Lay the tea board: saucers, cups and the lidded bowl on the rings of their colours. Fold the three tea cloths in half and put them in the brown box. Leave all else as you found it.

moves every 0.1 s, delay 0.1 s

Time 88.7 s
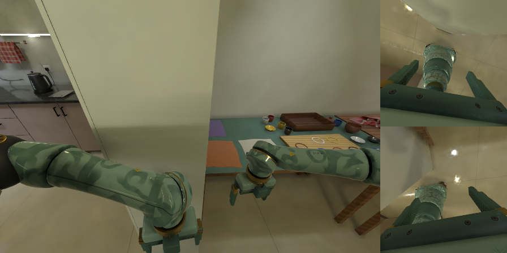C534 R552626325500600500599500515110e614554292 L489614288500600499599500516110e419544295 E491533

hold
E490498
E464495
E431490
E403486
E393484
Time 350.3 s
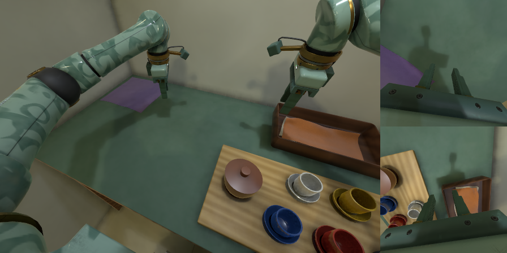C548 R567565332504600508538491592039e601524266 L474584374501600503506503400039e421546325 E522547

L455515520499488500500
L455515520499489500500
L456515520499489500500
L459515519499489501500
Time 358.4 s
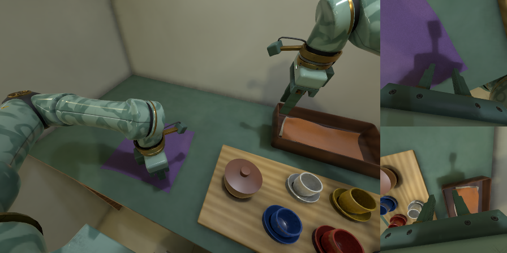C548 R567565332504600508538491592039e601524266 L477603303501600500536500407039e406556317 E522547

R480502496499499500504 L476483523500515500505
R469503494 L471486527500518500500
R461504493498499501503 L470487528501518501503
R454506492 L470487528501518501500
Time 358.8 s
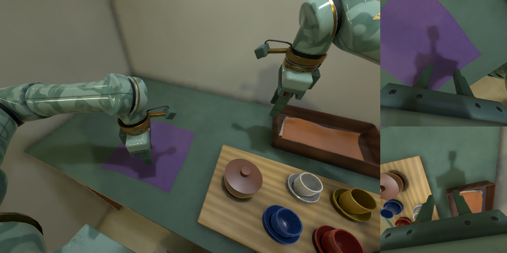C548 R558566330504600507537492592046e598525268 L467596312501600499515499401049e396550312 E522547

R450507491498499502503 L471487528501518501500
R447507490498499502500 L472487526500517500500
R447507490498499501503 L474488524500516500504
R447507490498499501500 L477490521501514500500
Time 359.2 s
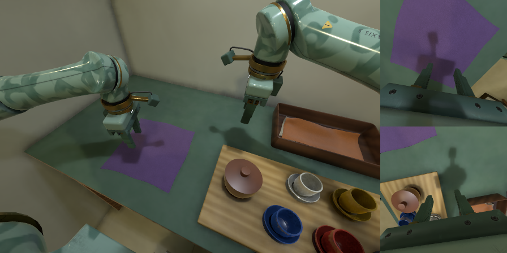C548 R537569327502600504536496593052e589527274 L455590324501600499490499400053e387546305 E522547

R447507490498498501500 L480491519501512501500
R448508490498498501500 L483492516500510501500
R449511491498499501500 L486493513500509500500
R452514492499499501500 L489495510501507500500
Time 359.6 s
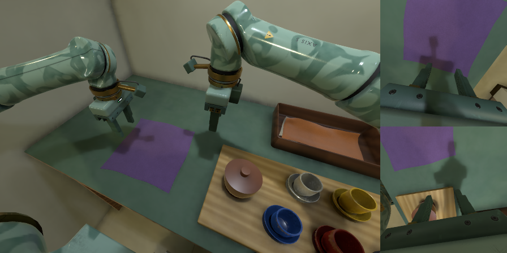C548 R515573323501600501535499594052e574529279 L447587331500600499473499404053e383543301 E522547

R456516492500499501503 L492497507501505501503
R462517493 L496498504
R467516493
R473513495500499501500 L500499499
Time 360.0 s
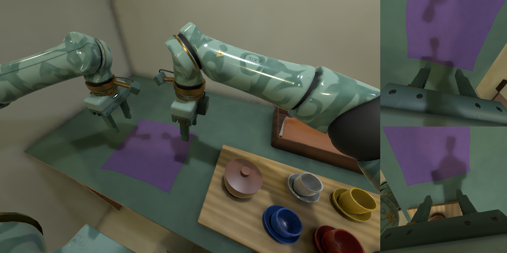C548 R500579320501600500534500594055e560533282 L445586334500600500468500405056e382543300 E522547

R477510496
R482508496
R487507497
R493503498
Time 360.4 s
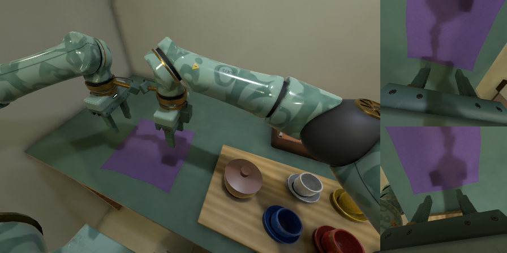C548 R489584319500600500533500594055e552536282 L445586334500600500468500405056e382543300 E522547

hold
hold
hold
R500506500 L500506500
R499513499 L500513500
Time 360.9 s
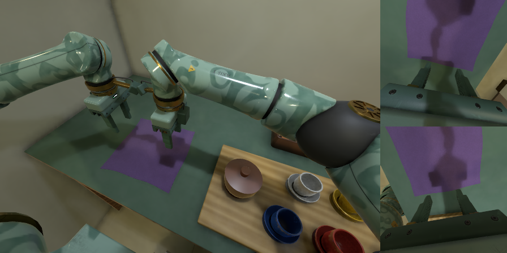C548 R488584318500600500533500594055e551537282 L445586334500600500468500405056e382543300 E522547

R499519499 L499519500
R499522499 L499522499
R499525499 L499524499500501499500
R499525499e497519499 L499525500
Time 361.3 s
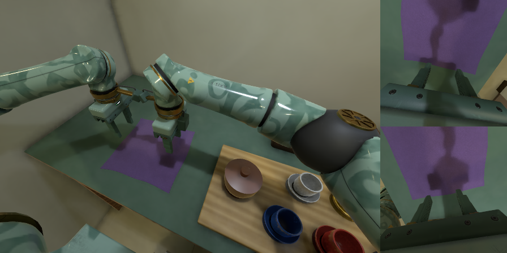C548 R488592318500600500533500594055e550541282 L444593334500600500468500405056e382545299 E522547

R499523499500500499500e497518498 L499523500
R499521499 L499521499
R499518499 L499518499
R500515499 L499515500
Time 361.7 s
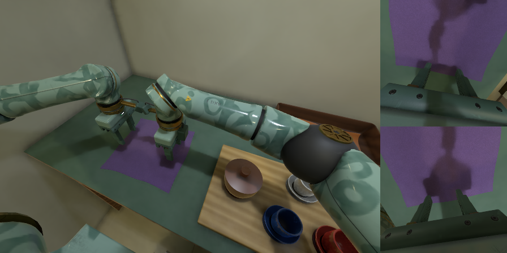C548 R487601318500600500533500594055e549548281 L444603334500600499467500406056e381547298 E522547

R500512499 L500511500
R500509500 L500508500
R500505500 L500505499
hold
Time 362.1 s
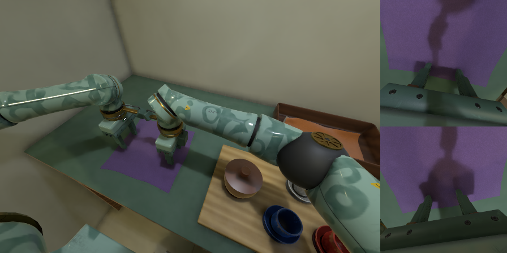C548 R487607318500600500533500594055e549552281 L444608334501600500467500406056e381549298 E522547

hold
hold
R500500499
R500501499 L500501500
R500502499 L500502500
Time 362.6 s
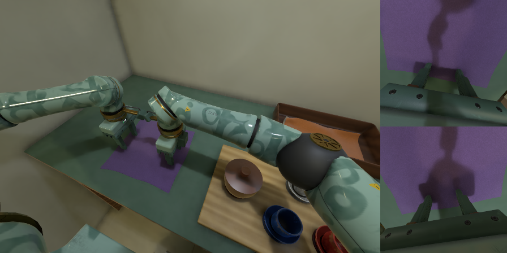C548 R487608318500600500533500594055e549552281 L444609334501600500467500406056e381549297 E522547

R500503500 L500503499
R500503500 L500503499
R500502500 L500503499
R500503500 L500503499500500500497
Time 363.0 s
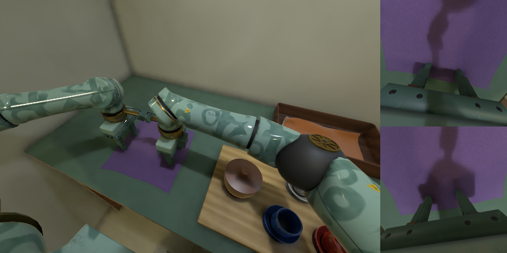C548 R487609318500600500533500594055e549553281 L444610334501600500467500406056e381549298 E522547

hold
hold
hold
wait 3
L500503501500500500503
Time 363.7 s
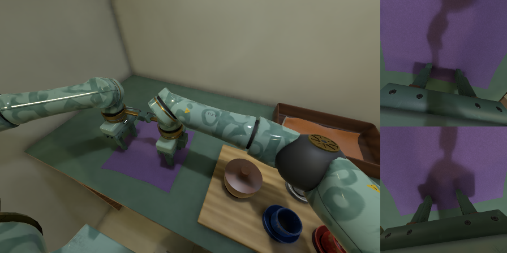C548 R487609319500600500533500594055e548553281 L443610334500600500467500406053e381549298 E522547

R500502500
hold
R500502500500500500490 L500502500500500500490
R500503500500500500490 L500502500499500500490
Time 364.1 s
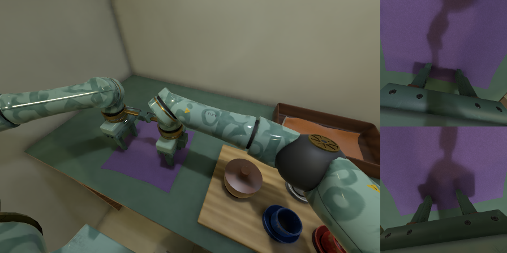C548 R487609319500600500533500594051e548553281 L444610334500600499467499406055e381549298 E522547

hold
L500503499
R500502500500500500494 L500503499500500500495
hold
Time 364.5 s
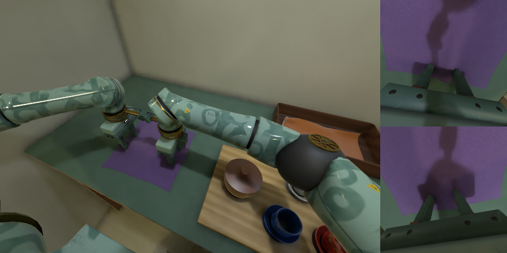C548 R487609319501600500533499594041e548553281 L444610334500600499467499406046e382549298 E522547

hold
R500503500
R500503500500500500492 L500503499500500500490
L500503499500500500490
R500502500
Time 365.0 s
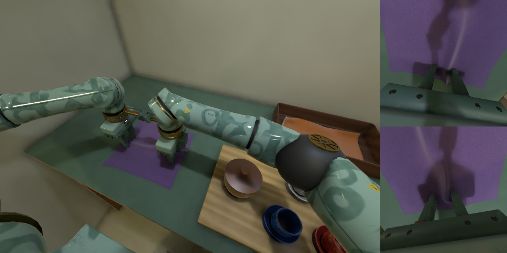C548 R487609318501600500533499594034e548553281 L444610334500600500467500406033e382549298 E522547

hold
R500500500 L500500500
hold
L500500500500500500503
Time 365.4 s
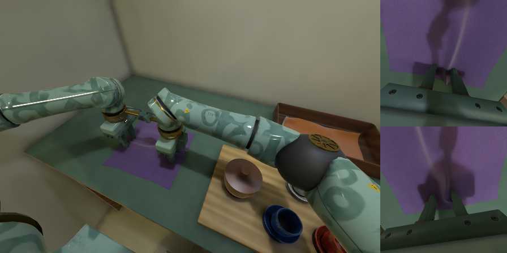C548 R487608318501600500533499594033e548552281 L444610334500600499467499406032e382549298 E522547

hold
hold
L500501500500500500497
R500502500
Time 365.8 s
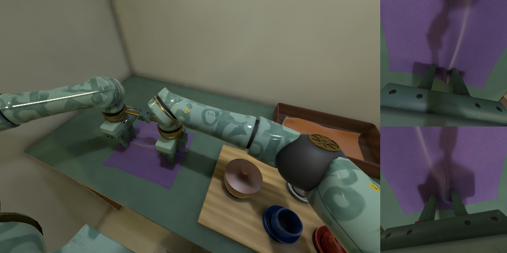C548 R487608318501600500533500594033e549552281 L444610334500600499467499406035e382549298 E522547

L500502500
L500503500
R500503500
hold
L500503500500500500503
hold
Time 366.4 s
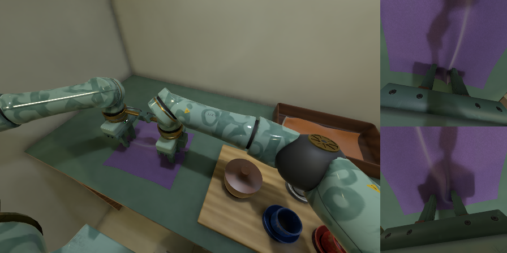C548 R487609319501600500533499594033e548553281 L444610334500600500467499406032e382550298 E522547

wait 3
R500502500 L500502499
R500502500500500500492 L500502499500500500492
L500503499
R500503500
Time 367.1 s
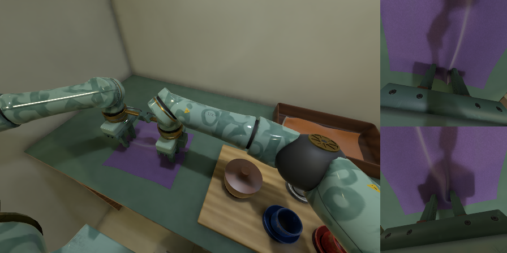C548 R487608318501600500533499594026e548553281 L444610334499600500467500406028e382549298 E522547

hold
R500503500500500500492 L500502500500500500492
L500503500
hold
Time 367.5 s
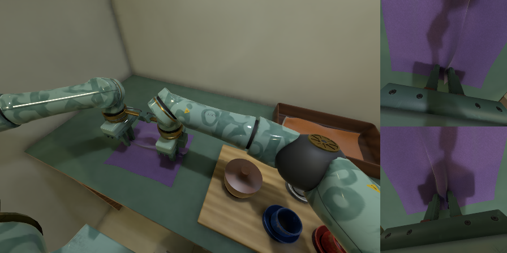C548 R487609318501600500533499594019e548553281 L444610334499600500467500406020e382550298 E522547

hold
R500502500500500500493 L500503500500500499493
hold
R500503501
L500502501
R500503501500500500493 L500502501500500500494
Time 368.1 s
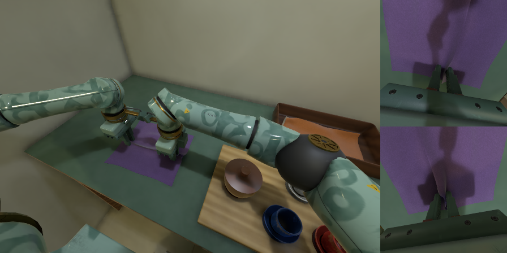C548 R487609318501600500533499594014e548553281 L444610334500600500467500406014e381549298 E522547

L500503501
hold
hold
R500503501500500500495
hold
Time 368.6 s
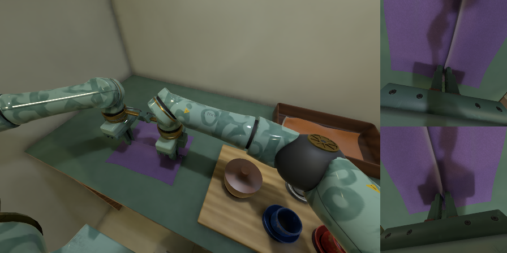C548 R487609319501600500533500594009e548553281 L444610334500600500467500406007e382549298 E522547

hold
hold
hold
L500502501
hold
L500503501
hold
hold
hold
hold
hold
hold
hold
L500502501
hold
L500503501
hold
hold
hold
hold
hold
hold
hold
hold
hold
L500502501
hold
L500503501
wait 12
L500502501
hold
L500503501
hold
hold
hold
hold
hold
hold
hold
hold
hold
hold
R501501500 L500501501
R501494500 L500494501
R501485500 L501485501
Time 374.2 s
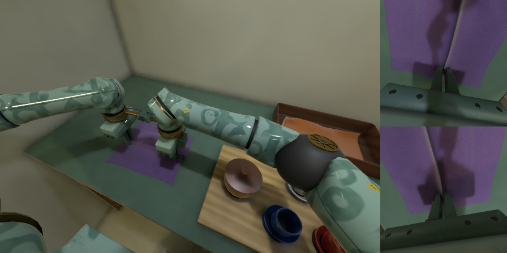C548 R487608318501600500533499594007e548552281 L444610334500600500467500406007e382549298 E522547

R501477500 L501476500500500500495
R501473499 L501472499
R501472499 L501472499
R501472500 L501472500
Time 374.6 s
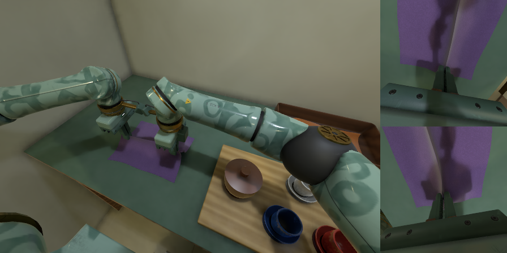C548 R487602318501600501533499594006e549547282 L444603334500600500467500406002e381547298 E522547

R501472500 L502472500
R501472500500500501500 L502472500
R502473500 L502473500
R504474501 L503473500
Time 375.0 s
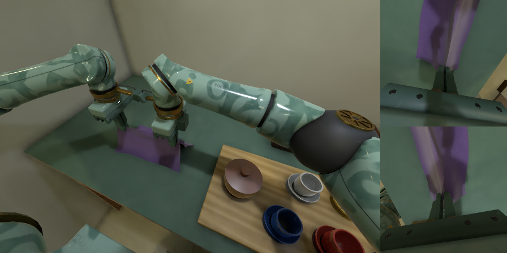C548 R488589318500600501533499594005e550540282 L445590334500600500467500406002e382544299 E522547

R506474501 L506474501
R508475502 L508475502
R510477503 L511476504500501500500
R512477505 L512477505
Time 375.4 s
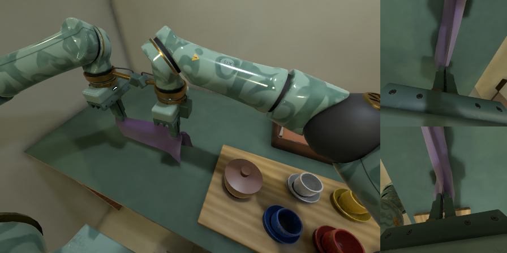C548 R490578319500600501533499594005e552533282 L447579335500600500467500406002e385542303 E522547

R515478505 L515478506
R516479505499501500500 L516479506500501500500
R516481506 L516481506
R514483505500501500500 L515483505e513486511
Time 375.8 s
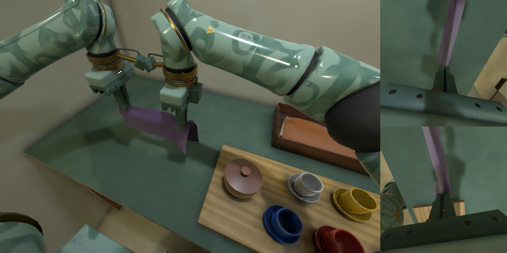C548 R496569321500600500534500594005e555527282 L452570337500600500466500406002e391539309 E522547

R511487504 L512487504e510486508
R509490502 L508489503e507489505
R505494501 L504494501e505494503
hold
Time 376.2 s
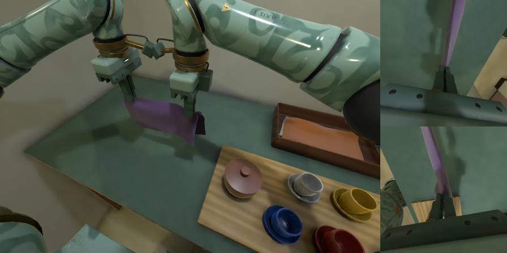C548 R500564323500600500534500594005e558523281 L457564339500600500466500406002e395533312 E522547

hold
hold
hold
hold
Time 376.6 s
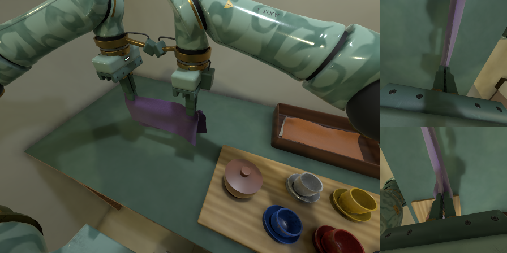C548 R501563323500600500534500594005e558523281 L458564340500600500466500406002e396533313 E522547

hold
L500500500
hold
hold
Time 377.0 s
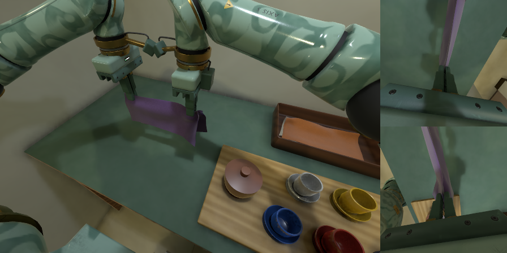C548 R501563323500600500534500594005e558523281 L458564340500600500466500406002e396533313 E522547

hold
hold
hold
hold
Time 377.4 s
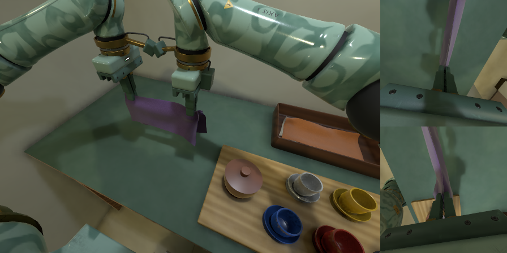C548 R501563323500600500534500594005e558523281 L458564340500600500466500406002e396533313 E522547

hold
hold
hold
hold
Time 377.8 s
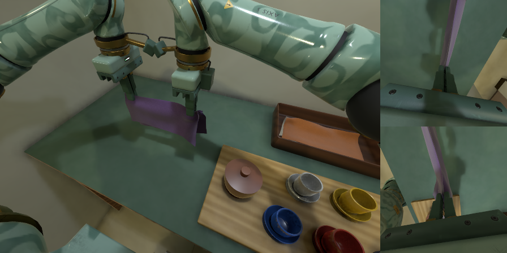C548 R501563323500600500534500594005e558523281 L458564340500600500466500406002e396533313 E522547

hold
R509498501 L509498501500501500500
R519497504501501499500 L519497504501501500500e513493509
R529496507502502499500 L529496508502501500500e522490514
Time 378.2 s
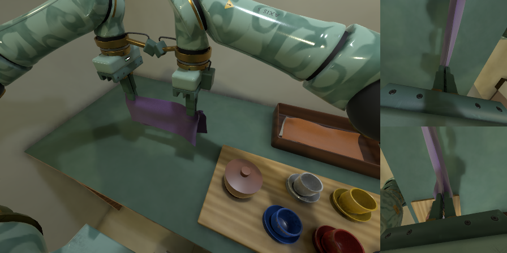C548 R502563323500600500534500594005e560522281 L459564340500600500465500406002e397533313 E522547

R535496508 L534495510503501499500e527494516
R538495508502501499500 L538495509502502499500
R539495507502502499500 L540494508503502498500
R539496503502502499500 L540495505
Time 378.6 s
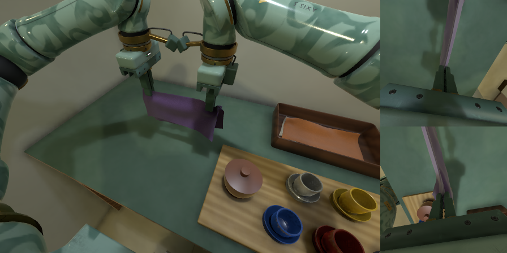C548 R515561327501600503536497593005e569521279 L472562344500600502463502407002e408530320 E522547

R539496499501501499500 L539496501502501499500
R538497495501500499500 L539497496502501499500
R538498491e532502488 L539498491
R538499487e534506486 L539499488
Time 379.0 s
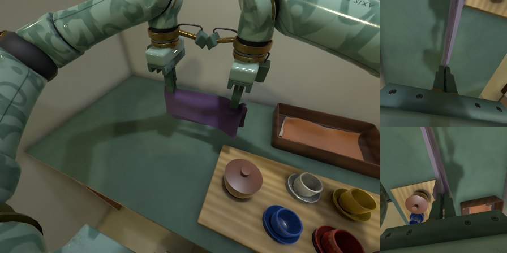C548 R530560327502600505538495592005e582520275 L487561345501600504462504408002e421528325 E522547

R538499486500500499500e533504484 L538499486
R535500486e530502483 L536499486501500499500
R532499487e526500483 L533499487
R528499489e522499484 L528500489
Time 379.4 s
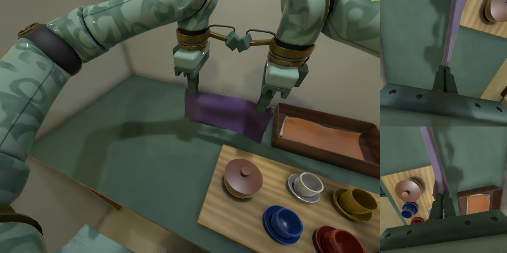C548 R547559321502600506538493592005e596522268 L504560339502600506462506408002e434526327 E522547

R524500491 L524500491
R518500493 L519500493
R513499495 L513499494
R507499497 L506499496
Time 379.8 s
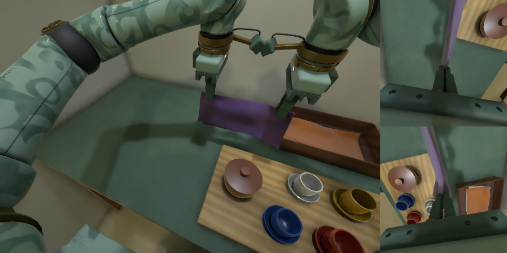C548 R556560318503600506538494592005e603522263 L514561336502600506462506408002e444525327 E522547

R502499498501500500500 L502499498
hold
hold
hold
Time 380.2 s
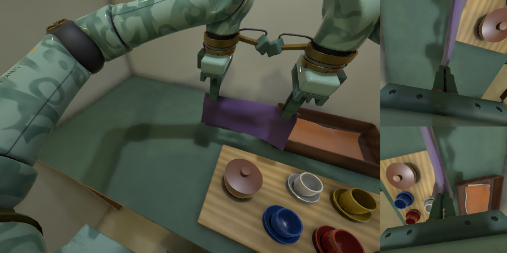C548 R559560317503600506537493592005e605522261 L517560335503600506462506408002e446525327 E522547

B500495500
B501485500
B501473500
B502462500
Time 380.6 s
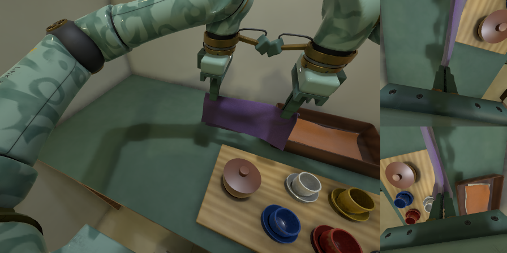C548 R559560317503600506537493592005e606522261 L517560335503600506462507408002e447525327 E522547

B502452500
B502445500
B502439500
B503435500
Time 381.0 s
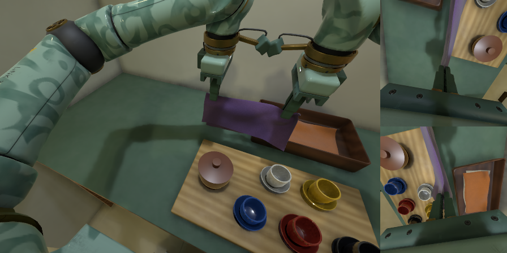C548 R559560317503600506538493592005e605522261 L517560335503600506462506408002e446525327 E522547

B503433500
R500500500 B503435499
B503438499
B502444500
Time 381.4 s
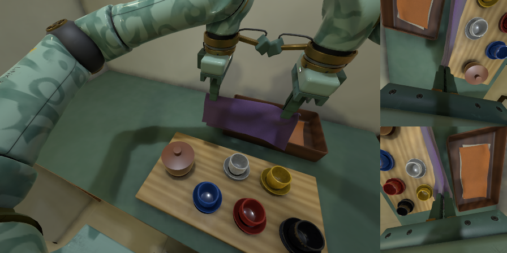C548 R559560317502600506538493592005e605522262 L517560335503600506462506408002e445525327 E522547

B502452500
B502462500
B501473500
B500485500
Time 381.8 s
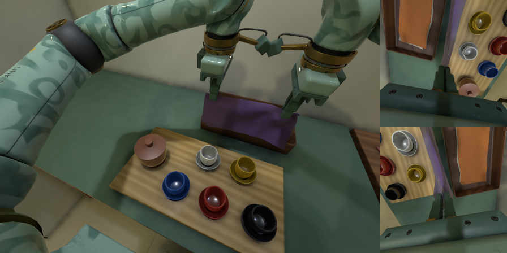C548 R559560317502600507538493592005e605522262 L517560335502600506462507408002e445525327 E522547

hold
hold
hold
hold
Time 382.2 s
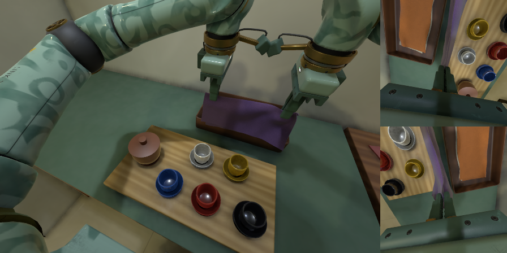C548 R559560317503600506537493592005e605522262 L517560335503600506462507408002e446525327 E522547

hold
hold
hold
hold
